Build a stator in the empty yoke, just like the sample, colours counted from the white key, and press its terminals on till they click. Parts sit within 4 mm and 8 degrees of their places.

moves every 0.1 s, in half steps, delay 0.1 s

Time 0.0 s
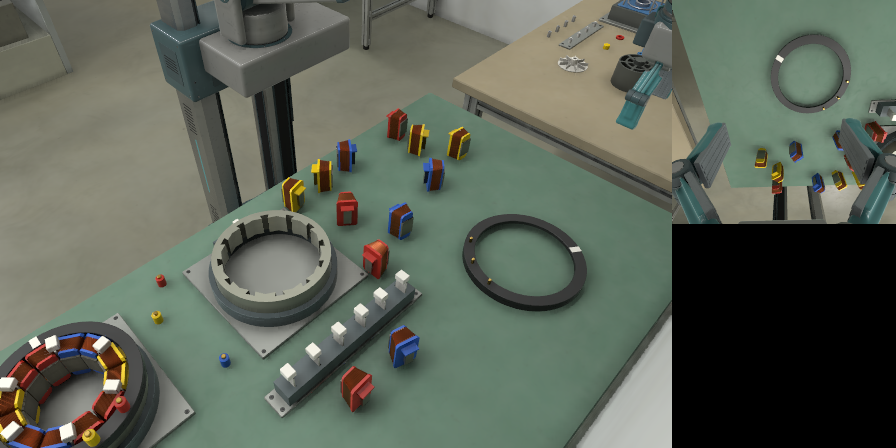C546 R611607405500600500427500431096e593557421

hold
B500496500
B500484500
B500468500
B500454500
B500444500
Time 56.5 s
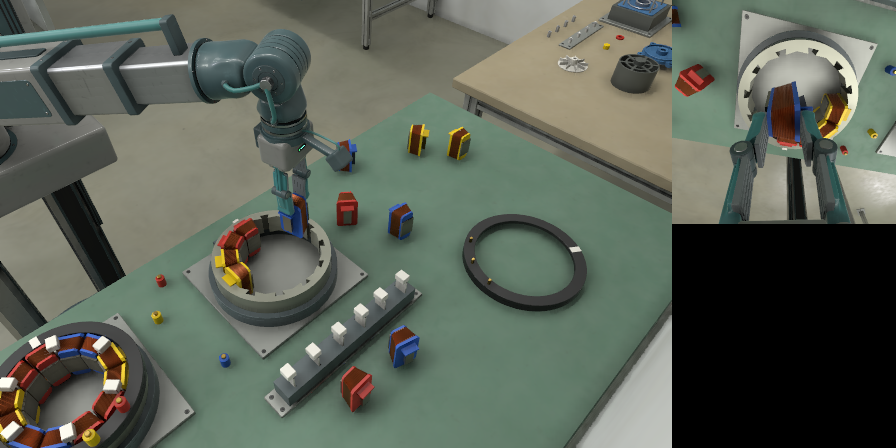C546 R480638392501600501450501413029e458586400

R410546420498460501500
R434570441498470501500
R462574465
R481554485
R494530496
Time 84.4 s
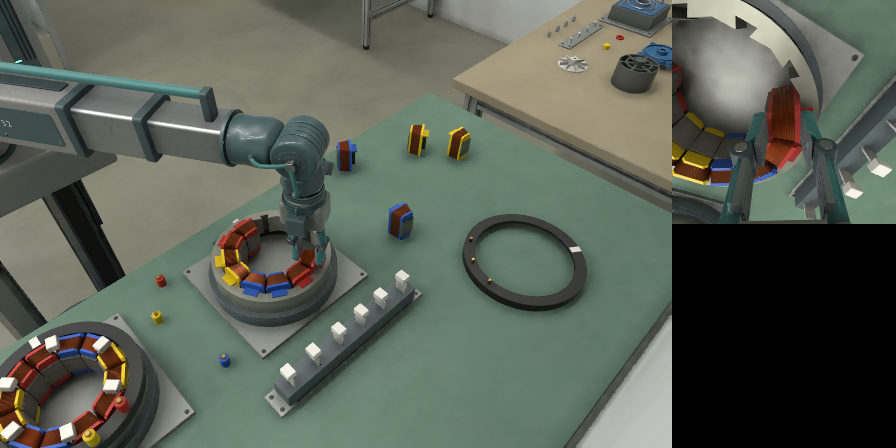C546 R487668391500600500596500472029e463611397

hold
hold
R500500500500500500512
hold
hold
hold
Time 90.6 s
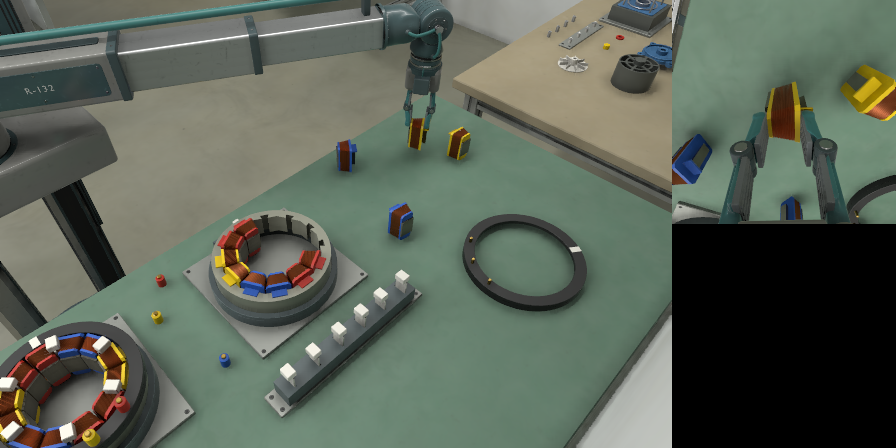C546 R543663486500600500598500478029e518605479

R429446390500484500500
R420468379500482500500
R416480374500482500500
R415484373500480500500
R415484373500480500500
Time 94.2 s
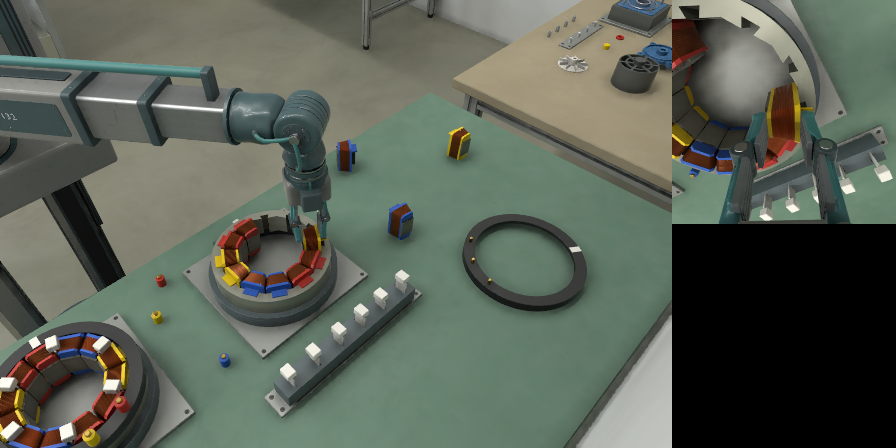C546 R487664400500600500597500524029e463608405

R500522500
R498520501
R498514501
hold
R500500500
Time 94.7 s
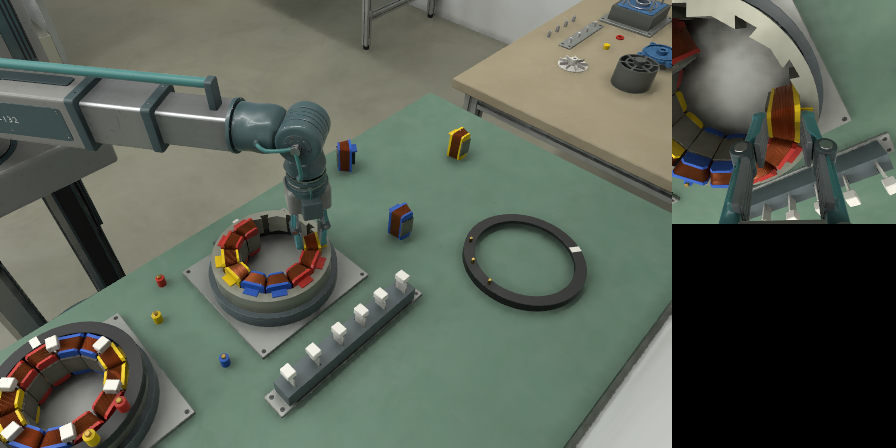C546 R487669400500600500597500523029e463612405

hold
hold
R500502500500500500512
hold
hold
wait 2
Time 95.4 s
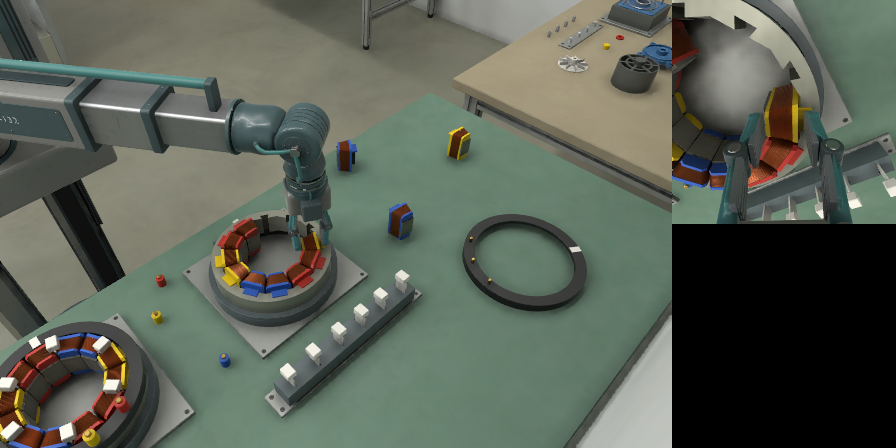C546 R487669400500600500597500523041e463612405

hold
R500488500
R500468500
R509440509500504500500
R523412522500510500500
R546412546500518500500
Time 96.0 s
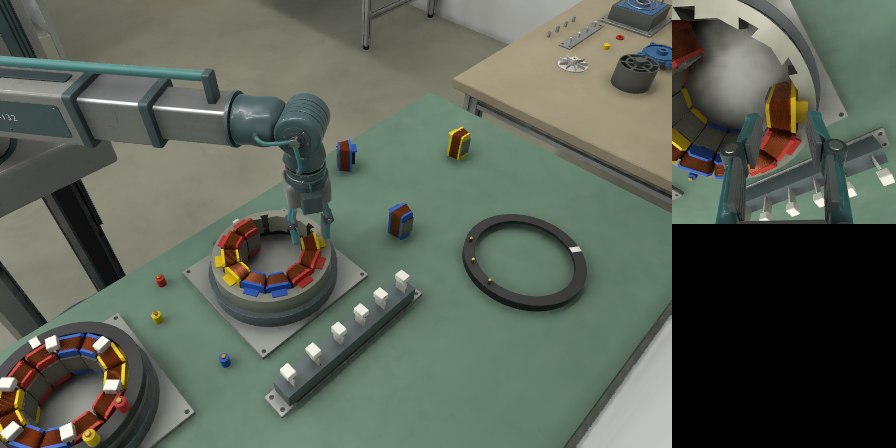C546 R488663401500600500597500523041e463609406

R572436571500528500500
R592470592500536500500
R603498605500540500500
R606512607502542499500
R606518607502542499500
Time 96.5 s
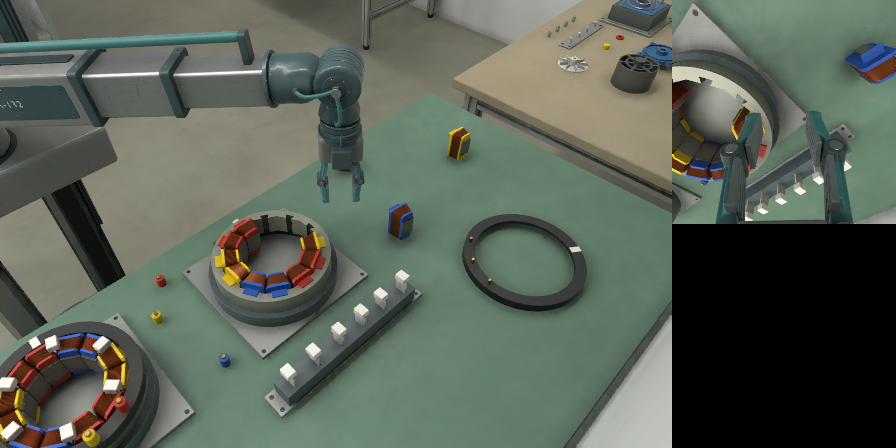C546 R503654416500600499600500502041e476599417

R606520607502542499500
R606520607500540500500
R605518610500540500500
R605518610500542500500
R606520607502542499500
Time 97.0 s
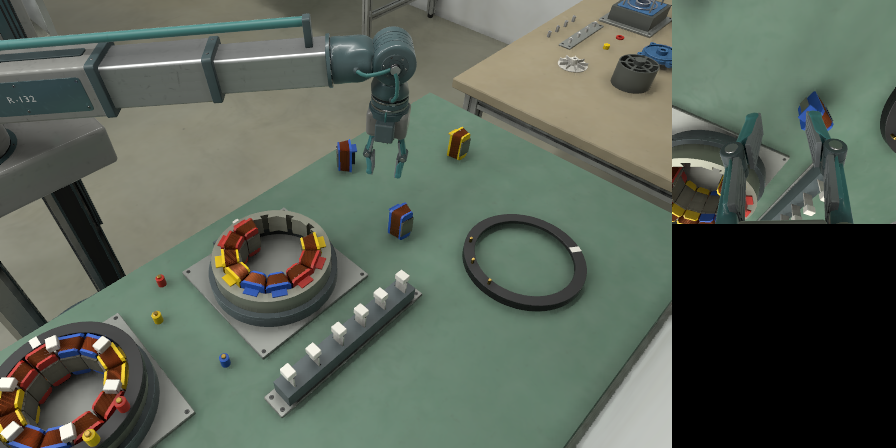C546 R524658437500600500596500474041e497602435

R606520607502542499500
R606520607502542499500
R606520607500542500500
R606520607500542500500
R607520609500542500500
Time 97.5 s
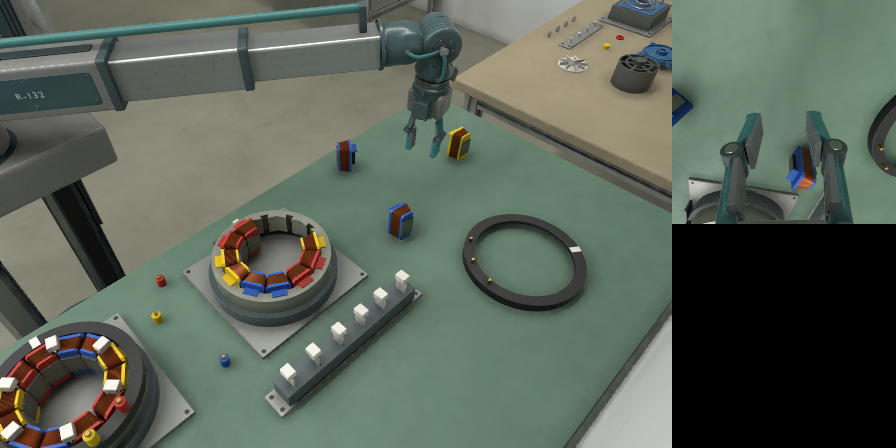C546 R547662461499600500583500444041e523606458

R605520608502540499500
R603518605501540497500
R589516592501534497500
R571512574500528500500
R547508548500518500500
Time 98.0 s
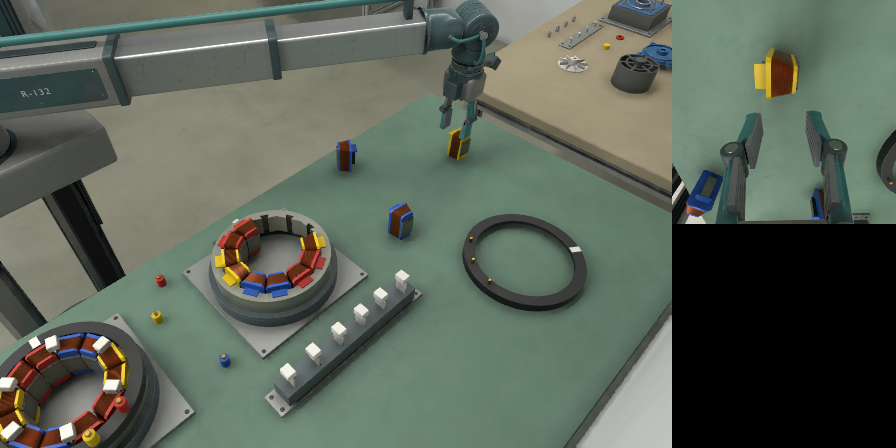C546 R566666480500600500566500425041e542609475

R524504526
R510502511
hold
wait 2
R500512500
R499524498
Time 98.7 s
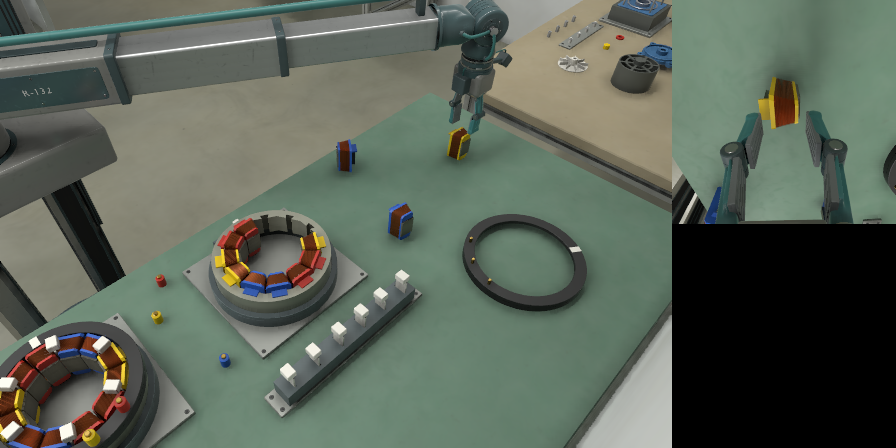C546 R570666484500600500563500422041e545610479

R500534500500502500500
R500534500
R500526500
hold
hold
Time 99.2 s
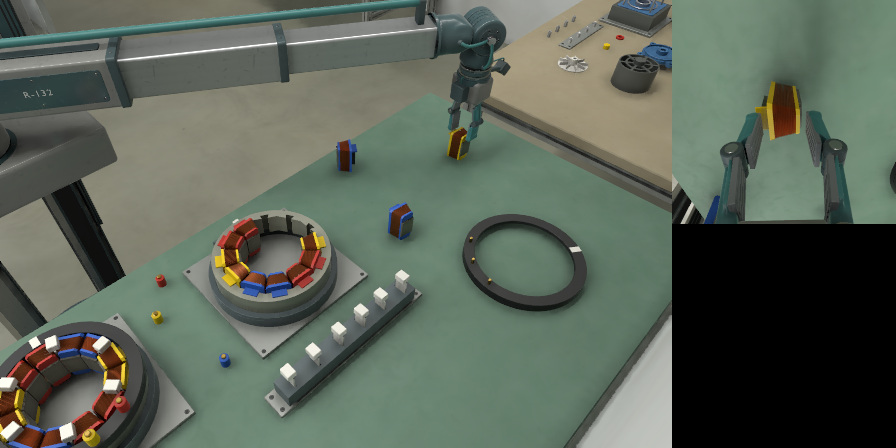C546 R570672484500600500562500422041e545615478

hold
hold
R500500500500500500460
hold
hold
hold
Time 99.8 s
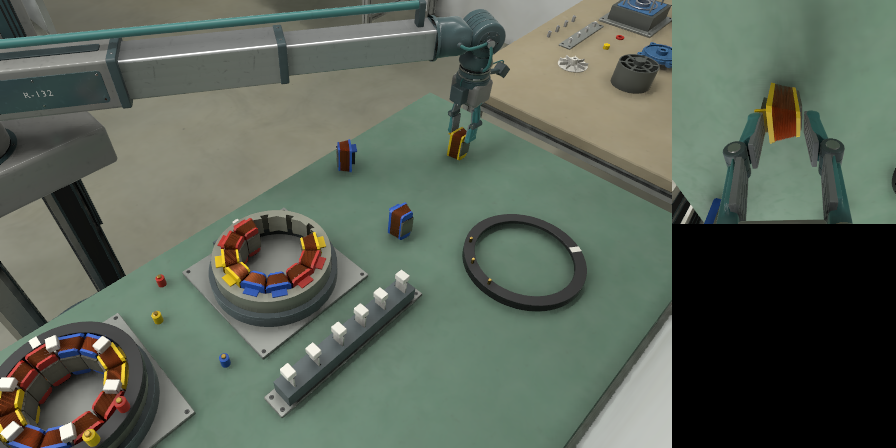C546 R569672484500600500562500422033e545615478

hold
hold
R495492496500502500500
R487480488500506500500
R467468470500516500500
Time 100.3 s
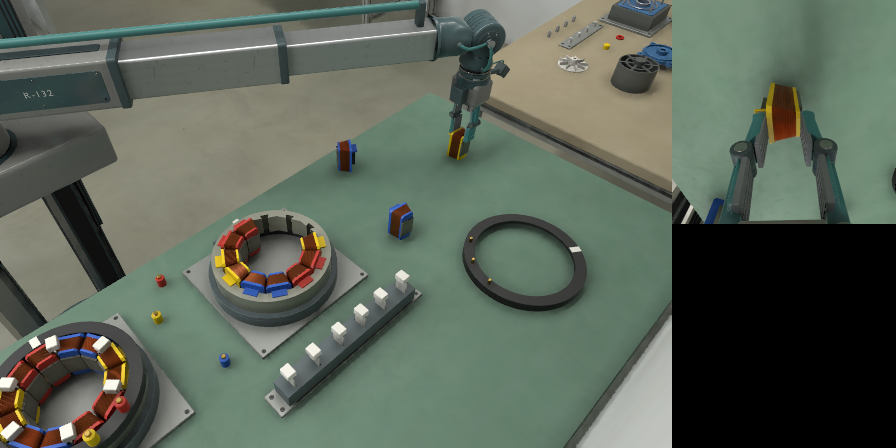C546 R569672483500600500562500422029e545615478

R437460447500530500500
R413458425500542500500
R397458413500548500500
R392458407500552500500
R391460405500552500500
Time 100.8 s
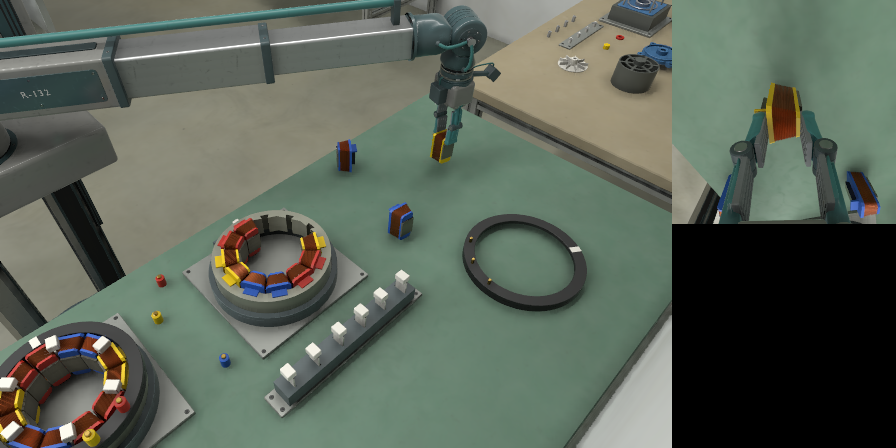C546 R556665471500600500543500409029e533610469

R389462406500554500500
R391462405500554500500
R390460408500554500500
R392460407500554500500
R390462408500552500500
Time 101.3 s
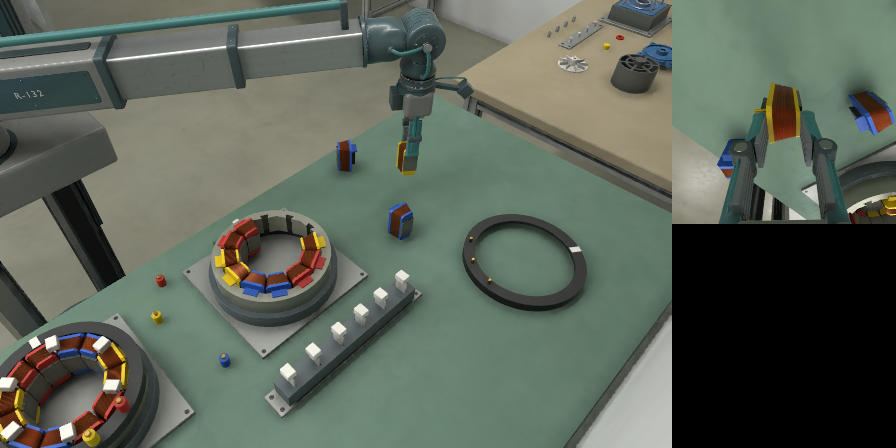C546 R534658453501600500507500400029e511603452

R391462405500552500500
R391460405500552500500
R391460405498554501500
R389462406499554503500
R390462408499554503500
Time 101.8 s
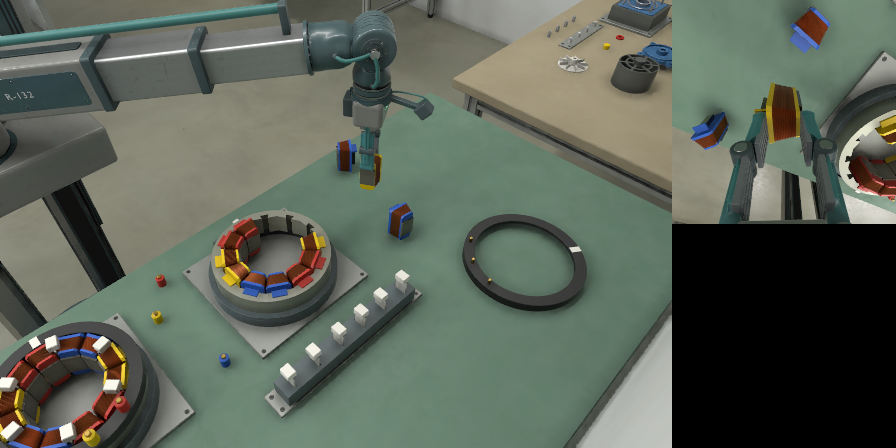C546 R510650432501600500467500406029e485596432

R389462406500554500500
R390462408500552500500
R395474408500550500500
R401496416500548500500
R421522433500538500500
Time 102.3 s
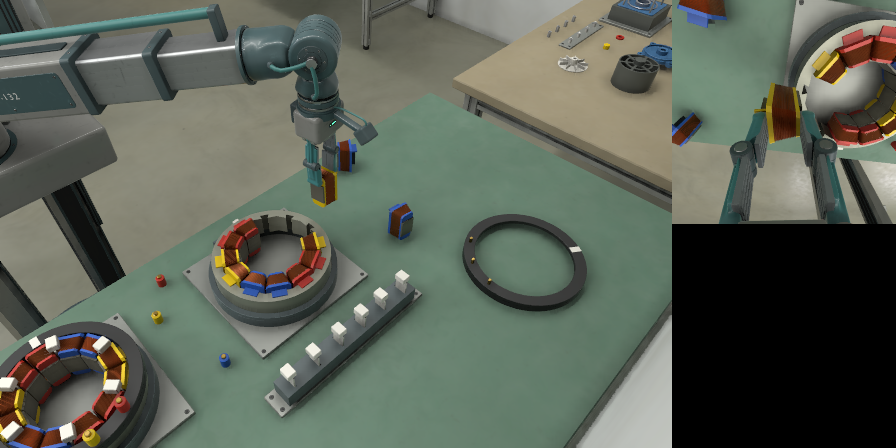C546 R491644415500600500439500421029e468591420

R449540457498526501500
R476538479
R492526493
hold
hold
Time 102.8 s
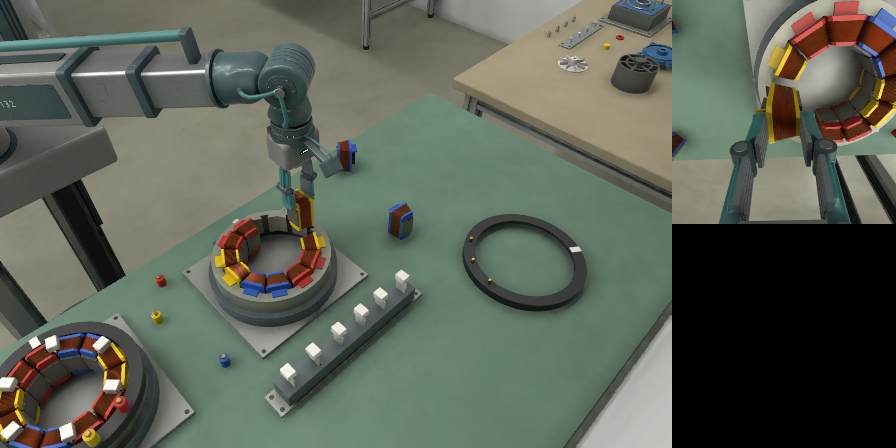C546 R483650408500600500428500431029e458597413

hold
hold
R500512500
R498526501502500499500
R500536500
R501536502
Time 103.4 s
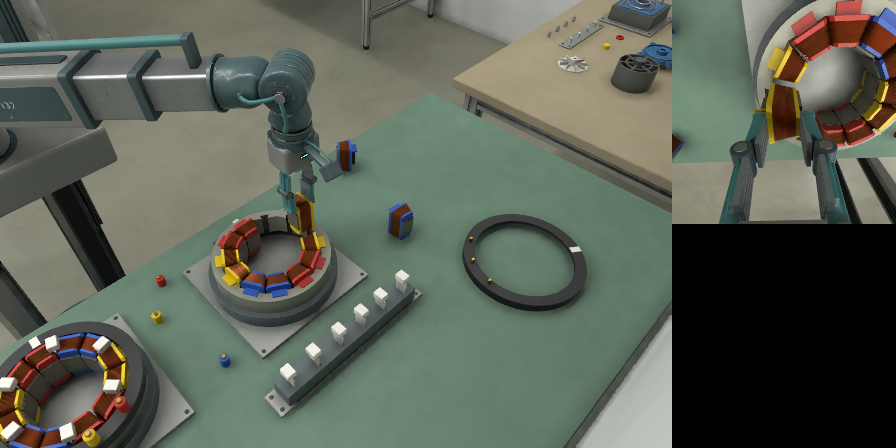C546 R482654408500600500428500431029e458600412

R501530502
R501526502
R501524502
R500522500
R500522500
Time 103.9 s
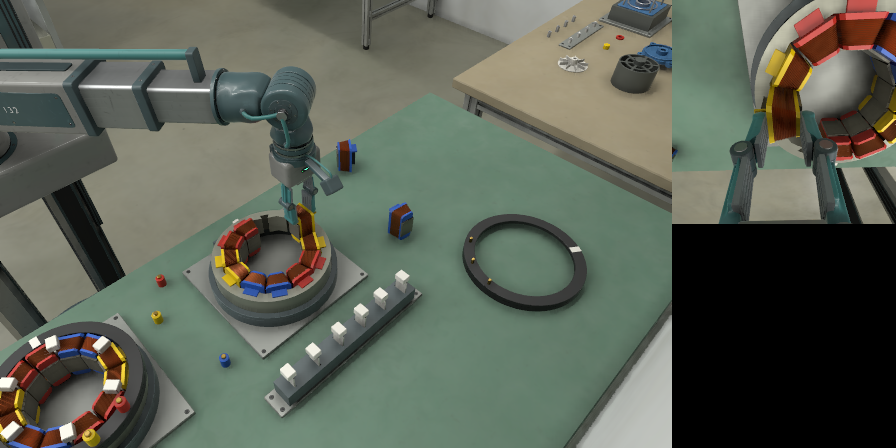C546 R483660408500600500428500431029e458605412

R500522500
R500522500
R500522500
R500522500
R500522500
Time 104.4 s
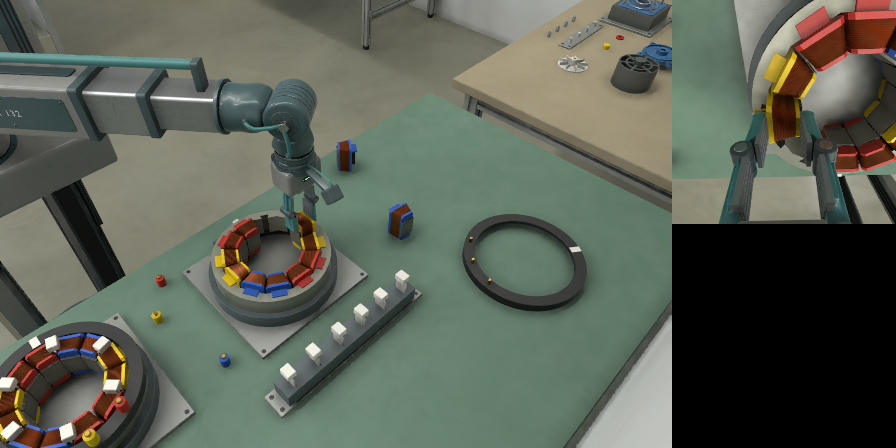C546 R483664408500600500428500431029e458608412

R498522501
R498520501
R498514501
hold
hold
